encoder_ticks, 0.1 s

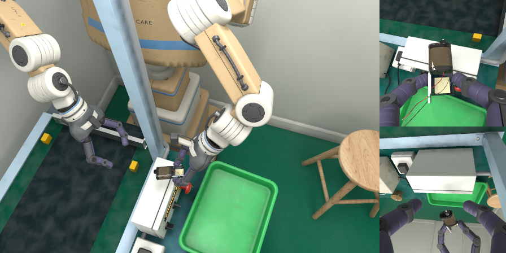R joints 122 -3 -117 77 -33 26 15, 457 86 1034, 15 50 -85, -99 13 -9, 55, tips 0 -36 146, 0 35 147. L joints 133 -9 136 107 73 11 -158, 446 247 1002, 28 -47 -84, -94 -29 -14, 28, tips 0 21 145, 0 -24 146. Torso joints 478. Camera 694 396 1780, -43 -18 -88, -32 95 -4
3434,2009,715,2927,1674,2349,2221,55,0,-36,146,0,35,147,3561,1940,3601,3270,2874,2168,253,28,0,21,145,0,-24,146,478

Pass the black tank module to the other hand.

3419,1999,705,2906,1696,2349,2187,56,0,-37,146,0,36,147,3545,1938,3633,3162,2893,2224,275,13,0,1,137,0,7,132,478
